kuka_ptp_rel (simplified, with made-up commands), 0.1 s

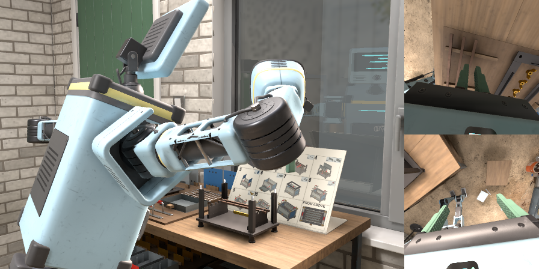R joints 147 75 -94 128 -64 107 -124, 330 -340 305, 1 0 -100, 0 -100 0, 110. L joints 118 121 -102 108 85 -84 -84, 197 647 79, 0 -1 -100, 94 33 0, 14. Torso joints 447. Base. Camera -263 -1110 482, 46 88 -11, 89 -46 0

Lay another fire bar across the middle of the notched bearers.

L: PTP_REL {A1 -0.15, A2 -0.13, A3 -0.80, A4 0.84, A5 -0.31, A6 0.83, A7 1.02}
L: GRIP(22.1)
